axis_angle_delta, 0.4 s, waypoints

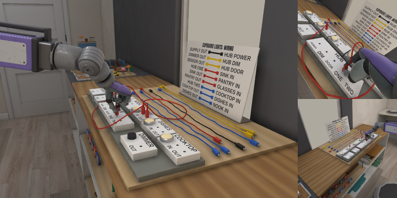R 556 -212 918, -3 17 -98, 98 17 0, 0, tips 13 43 120, 21 62 123, 7 33 70, -8 29 64, -17 31 57. Base. Camera 224 -963 1212, 51 81 -30, 84 -54 -1

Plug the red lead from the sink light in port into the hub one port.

position: -0.1 0.0 -1.2; rotation: -0.33 0.94 -0.09 0.1; thumb: 0.5 2.0 -0.9; index: -0.1 -2.2 -0.7; middle: 0.0 0.0 0.0; ring: 0.0 0.0 -0.1; little: 0.1 0.0 0.0
